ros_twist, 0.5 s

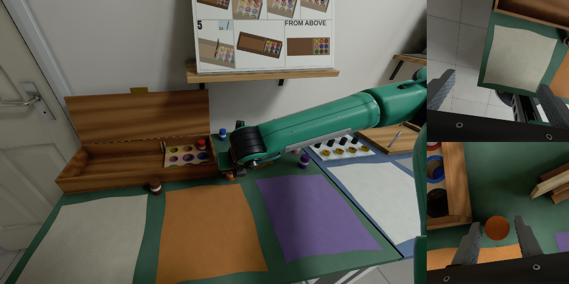R 531 -162 46, 50 -3 -86, -5 -100 0, 44. L 482 345 357, 0 0 -100, 0 -100 0, 110. Base. Head -12 36. Camera 140 -18 462, 79 -17 -59, -21 -98 0

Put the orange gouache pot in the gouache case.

right_twist: {linear: {x: 0.005, y: -0.001, z: -0.008}, angular: {x: 0.00, y: 0.00, z: 0.00}}
right_gripper: {position: 0.044}
left_twist: {linear: {x: -0.001, y: 0.000, z: 0.000}, angular: {x: 0.00, y: 0.00, z: 0.00}}
left_gripper: {position: 0.110}
cmd_vel: {linear: {x: 0.000, y: 0.000}, angular: {z: 0.000}}
head: {pan: 0.00, tilt: 0.00}
